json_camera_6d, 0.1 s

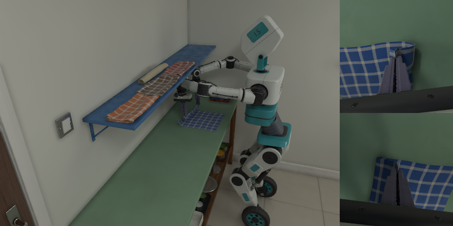R 229 -80 2219, 12 90 41, 93 4 -38, 3. L 112 15 2034, 13 90 41, -92 -4 38, 2. Base. Camera 999, -4 -90 -44
{"right": {"position": [0.229, -0.080, 2.219], "rotation": [0.357, -0.425, 0.831, 0.926, 0.043, -0.376], "gripper": 0.003}, "left": {"position": [0.112, 0.015, 2.034], "rotation": [-0.364, 0.428, -0.827, -0.922, -0.042, 0.385], "gripper": 0.002}, "base": [0.000, 0.000, 0.000]}

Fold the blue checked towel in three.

{"right": {"position": [0.243, -0.062, 2.222], "rotation": [0.357, -0.429, 0.829, 0.910, -0.040, -0.413], "gripper": 0.005}, "left": {"position": [0.125, 0.035, 2.037], "rotation": [-0.364, 0.427, -0.828, -0.908, 0.037, 0.418], "gripper": 0.004}, "base": [0.000, 0.000, 0.000]}
